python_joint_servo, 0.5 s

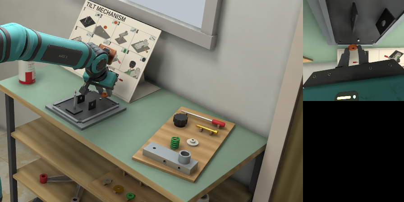R joints 1 -9 124 13 33 -22, 649 22 56, 53 12 -84, -22 97 -1, 25. Camera -688 -955 962, 75 44 -49, 55 -83 10
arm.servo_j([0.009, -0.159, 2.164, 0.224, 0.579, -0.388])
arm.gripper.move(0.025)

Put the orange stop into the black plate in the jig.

arm.servo_j([-0.020, -0.153, 2.180, 0.274, 0.547, -0.458])
arm.gripper.move(0.021)
